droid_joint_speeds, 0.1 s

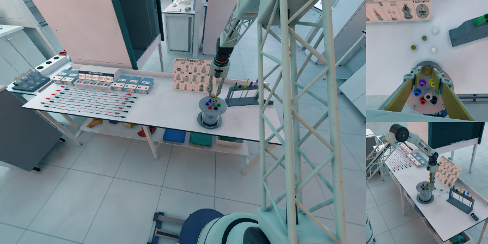R joints -9 49 87 0 44 18, 900 136 211, 0 0 -100, -15 -99 0, 38. Torso joints 241. Base. Camera 55 224 865, 62 11 -78, 18 -98 0

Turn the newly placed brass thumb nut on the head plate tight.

[0.00, 0.00, -0.01, 0.00, 0.01, -1.59, 0.78, 0.000, 0.000, 0.000, 0.00]
